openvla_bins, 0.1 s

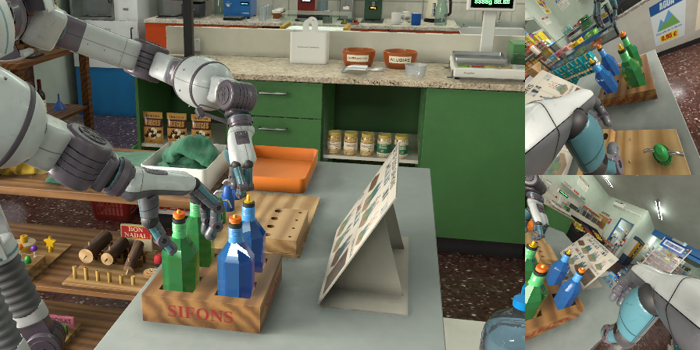R -131 108 1216, 29 86 42, 87 -42 25, 49, tips 22 23 153, 30 93 154, 6 93 154. L -62 46 1758, -3 92 38, -28 -37 88, 20, tips 24 -30 133, 25 -86 135, 9 -55 93. Camera 743, 1 -95 -32

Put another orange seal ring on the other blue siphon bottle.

128 128 128 128 128 128 106 128 128 128 128 128 128 128 128 128 132 136 144 128 128 128 44 128 128 128 128 128 128 128 128 128
